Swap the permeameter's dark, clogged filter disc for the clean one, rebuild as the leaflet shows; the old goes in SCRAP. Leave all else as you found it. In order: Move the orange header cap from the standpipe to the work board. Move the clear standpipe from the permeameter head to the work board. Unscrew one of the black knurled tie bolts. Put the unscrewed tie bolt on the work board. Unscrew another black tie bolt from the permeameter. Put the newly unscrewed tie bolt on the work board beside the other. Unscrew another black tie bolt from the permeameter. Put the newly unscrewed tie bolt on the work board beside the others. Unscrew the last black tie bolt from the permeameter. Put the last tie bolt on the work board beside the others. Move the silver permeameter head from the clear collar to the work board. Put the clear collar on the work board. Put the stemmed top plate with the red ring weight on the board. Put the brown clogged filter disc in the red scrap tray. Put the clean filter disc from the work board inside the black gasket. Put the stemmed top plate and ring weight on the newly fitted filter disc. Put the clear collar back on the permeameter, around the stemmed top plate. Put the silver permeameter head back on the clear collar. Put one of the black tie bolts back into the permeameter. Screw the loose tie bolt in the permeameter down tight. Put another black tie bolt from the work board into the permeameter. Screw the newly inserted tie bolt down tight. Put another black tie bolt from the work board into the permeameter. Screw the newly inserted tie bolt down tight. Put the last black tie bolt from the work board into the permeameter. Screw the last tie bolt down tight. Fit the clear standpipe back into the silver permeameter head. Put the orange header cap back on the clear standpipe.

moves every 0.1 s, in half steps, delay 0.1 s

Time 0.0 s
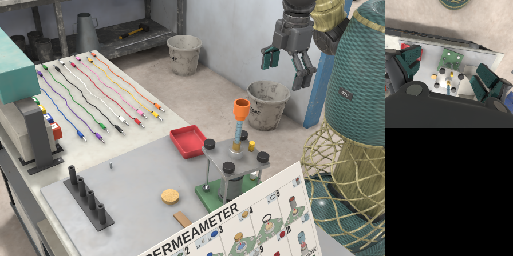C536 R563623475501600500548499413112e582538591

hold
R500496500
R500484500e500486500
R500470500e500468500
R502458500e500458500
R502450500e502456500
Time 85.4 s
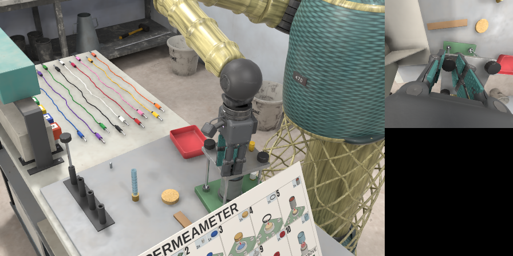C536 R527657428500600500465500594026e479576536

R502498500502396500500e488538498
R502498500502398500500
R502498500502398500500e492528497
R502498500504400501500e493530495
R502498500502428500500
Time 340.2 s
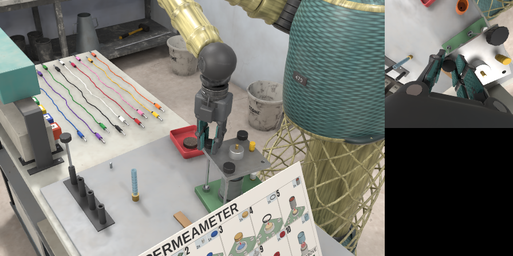C536 R517659451500600500586500449026e474569559

R502498498500604500500e519464495
R500498498500606500500e521460494
R500496498498608502500e526456492
R500496498500608502500
R500496498500606500500e530452493
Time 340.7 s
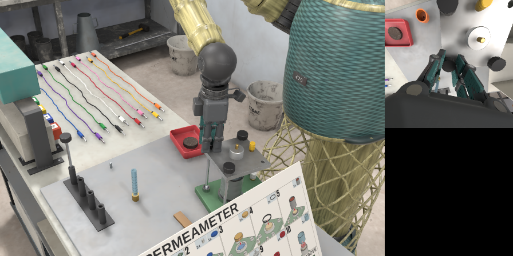C536 R517659451500600500503500400026e480558557

R502496498498606502500e530454491
R500496498500606502500
R500496500500606502500e541446487
R500496500500598502500
R500496500500558502500
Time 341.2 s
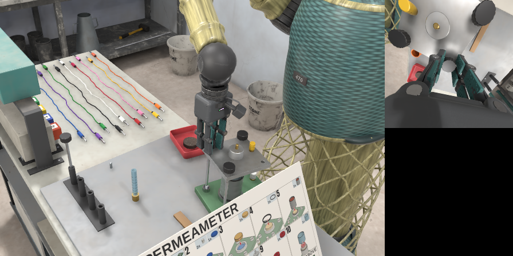C536 R517659450501600500417501444026e489544553

R500496500500518502500
hold
hold
R502496500500452502511
R502496500500406502500e467538515
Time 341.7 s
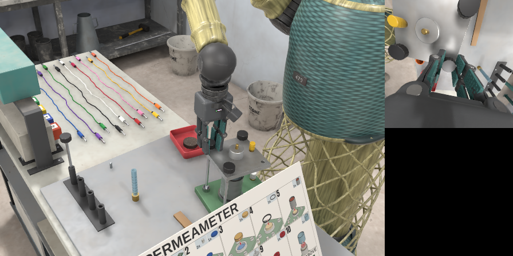C536 R517659450501600500411501454026e493540552

R502496500500392500500e458550517
R500502500500392500500e461554514
R500502498500394500500e466550510
R502500498502394500500e468548509
R500500500502394500500e470546509
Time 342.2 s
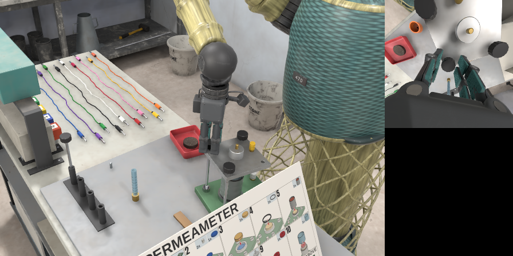C536 R517658450500600500492500400037e483552556

R500502500500394500500e472546507
R500502500500394500500e474546508
R500500500502394500500
R502500500502394500500e481538505
R502500500500396500500e481542505
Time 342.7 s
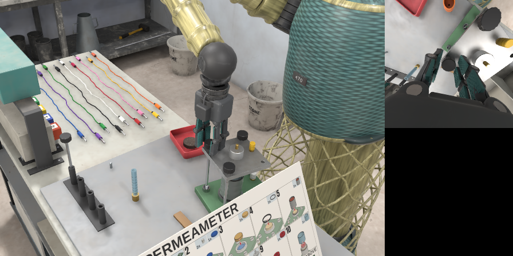C536 R517658450500600500580500440037e476564558

R500500500500398500500e483538503
R500500500502398500500e486534502
R502500500502398500500
R500500498500398500500e487534502
R500500500500398500500
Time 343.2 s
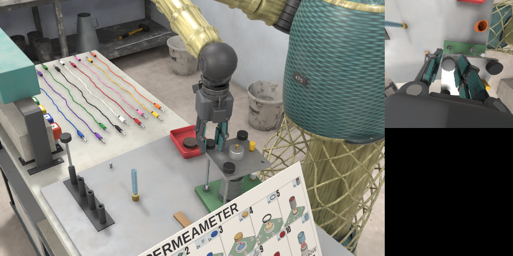C536 R517658450500600500594500534037e472574559

R500502500500400500500e490532500
R502500498502400500500e490530500
R502500498502408500484e492526499
R500500500500476500500
R500500500500554500500e504486501
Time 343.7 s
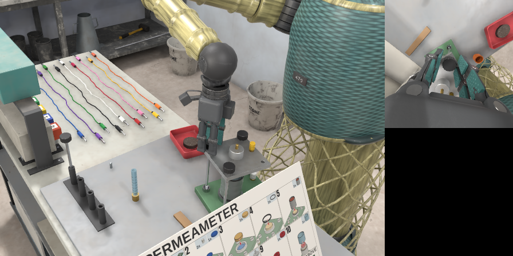C536 R517659450500600500536500593029e469582559

R500498498498592500500e506480501
R502498498498602500500
R502498500500602502494e513464498
R502498500500600502500e511472498
R502498500500602502500
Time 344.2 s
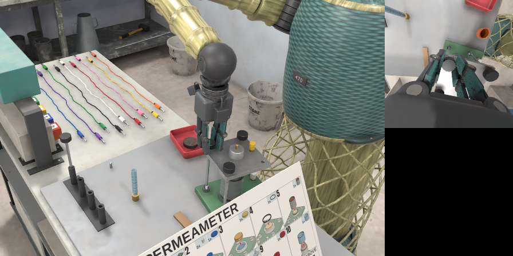C536 R517659450500600500594500533026e471576559

R502498500500602502500e515464496
R502498500498600502500
R502498500498596502500e515466496
R502498500500562500500
R502498500500522500500
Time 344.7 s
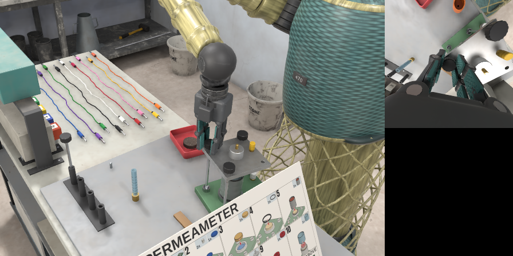C536 R516659450500600500584500446026e475567558

hold
hold
R502498498500522500500
R502498498500542500500e509484495
R502498498500548500500
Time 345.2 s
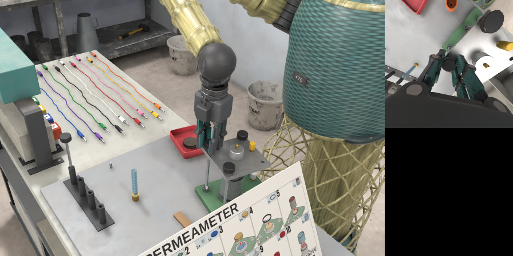C536 R516659450500600500574500433026e476565558

R502498498500550500500e511482498
R502498500500550500500
R502498500500550500500e511480498
R502498498500550500500
R502498498500548500500e511482496
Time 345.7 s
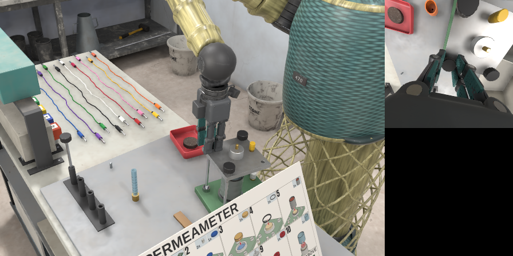C536 R516659450500600500535500406026e479560557

R502498498500548502500
R502498498500550502500e513478496
R502498498500550500500
R502498498500550500500e513478496
R502498498500550500500
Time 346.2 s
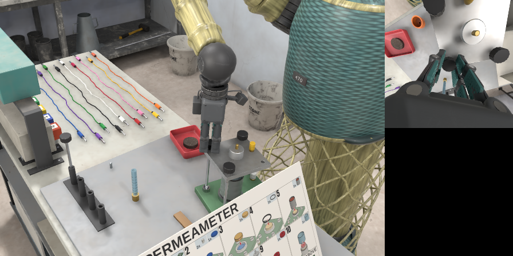C536 R516659451500600500490500401026e482555556

R502498498500550500500e515478496
R502498498500538500500
R502498498500524500500
R502496498500520500500
R502496498498520500500
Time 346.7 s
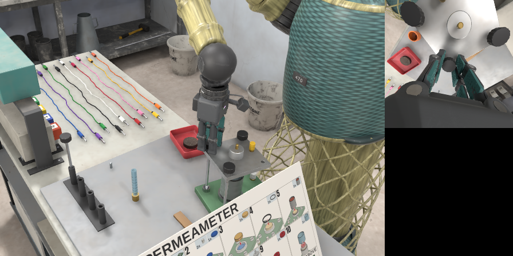C536 R517659451500600501458501409026e485550555

R502496498500520500500e504494501
R502500500500496500500
hold
hold
hold
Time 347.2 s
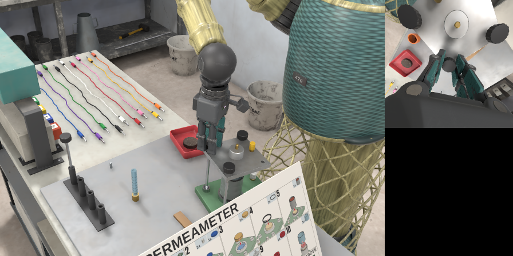C536 R517659451500600500454500411026e486549555

hold
R502498500500514500500
R502498500500526500500
R502498500500522500500
R502498500500510500511
hold
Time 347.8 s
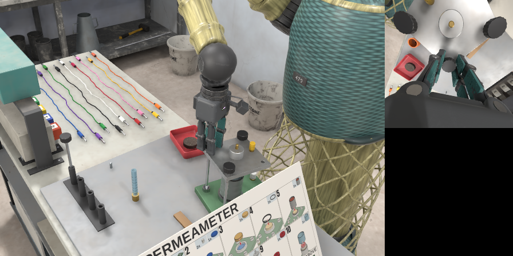C536 R517659450500600500444500417027e487547554

hold
hold
hold
hold
R500476500e503492507
R498450500502496500500e505484517
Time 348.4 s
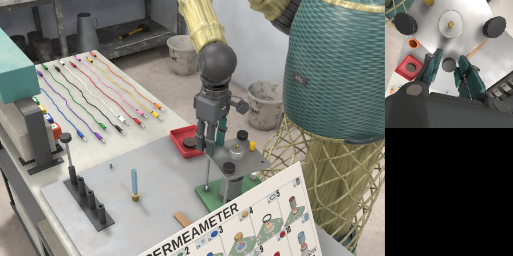C536 R517658451501600500443500418038e488547554

R488424500502474502500e499488530
R473414501500450500508e489500541
R446420505500438498500e478516547
R422436507502432500500e470530546
R404454506500430500500e467540539
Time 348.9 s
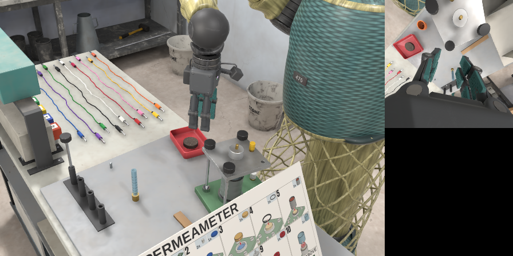C536 R508638451500600500478500402046e486546563

R397470507502430500500e468544535
R395482508502430500500e469548527
R393490508500430500500e470548523
R391496509500430500500e472548520
R393498508502430502500e476546512
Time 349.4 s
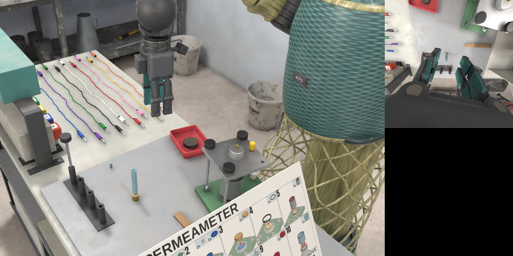C536 R479631454501600500543500410046e477558573

R393502508502430502500e478544508
R393506508500430500500e481542505
R393512508500430500500e482544501
R393516508500430502500e483544495
R395524506500430502500e485542491
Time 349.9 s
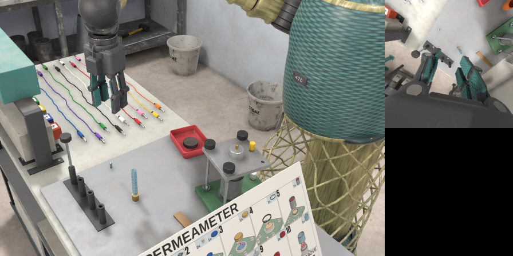C536 R450633456501600500590499456046e471571575

R397530507500430502500e486544487
R404544506500428502500e486548485
R416558506500430502500e486550485
R438566504500430502500e488546488
R461566501500432502500e489544492
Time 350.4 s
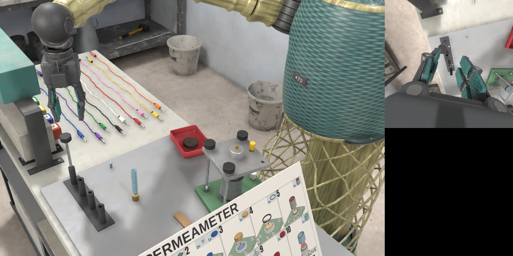C536 R424644458501600500598499522046e467584571

R484554499499446504500e490536496
R496540499500464502500
R500520498500480502500
hold
R502498498
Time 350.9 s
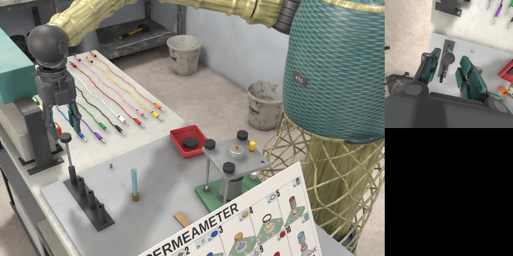C536 R421655459500600500583500556046e465592570

hold
hold
hold
R498512502500500500492
R497526504
R497530504
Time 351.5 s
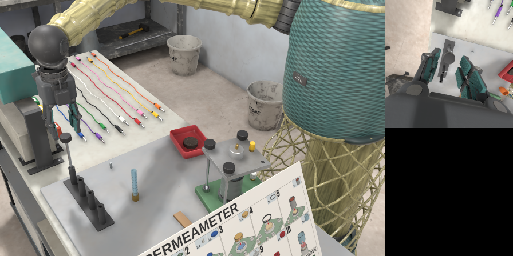C536 R421656459500600500583500556044e465592571

R498524502
R500518500
R502512498
Re498508500
hold
